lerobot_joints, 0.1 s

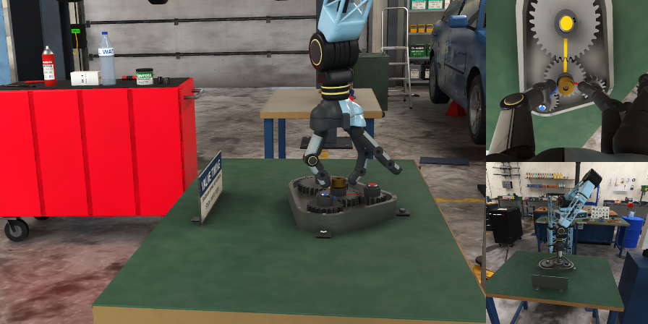R joints -3 61 -41 121 76 35 98, 490 -278 84, -6 1 -100, -97 24 6, 40, tips 0 -33 176, 30 124 157, 0 31 178, -30 121 160. Torso joints 740. Camera 1228 838 446, -40 -88 -24, -91 42 -3
{"j1.pos": -2.9, "j2.pos": 60.9, "j3.pos": -40.7, "j4.pos": 120.9, "j5.pos": 76.5, "j6.pos": 34.9, "j7.pos": 98.4, "grip.pos": 26, "thumb_x.pos": 0.0, "thumb_y.pos": -32.5, "thumb_z.pos": 176.1, "index_x.pos": 30.3, "index_y.pos": 124.2, "index_z.pos": 156.7, "middle_x.pos": 0.0, "middle_y.pos": 30.9, "middle_z.pos": 178.4, "ring_x.pos": -30.3, "ring_y.pos": 121.2, "ring_z.pos": 160.1, "t1.pos": 740.2}

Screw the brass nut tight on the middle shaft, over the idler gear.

{"j1.pos": -1.0, "j2.pos": 59.1, "j3.pos": -37.8, "j4.pos": 121.4, "j5.pos": 75.1, "j6.pos": 30.9, "j7.pos": 77.4, "grip.pos": 27, "thumb_x.pos": 0.0, "thumb_y.pos": -33.3, "thumb_z.pos": 176.0, "index_x.pos": 30.3, "index_y.pos": 123.6, "index_z.pos": 157.4, "middle_x.pos": 0.0, "middle_y.pos": 30.9, "middle_z.pos": 178.4, "ring_x.pos": -30.3, "ring_y.pos": 125.8, "ring_z.pos": 156.0, "t1.pos": 740.3}
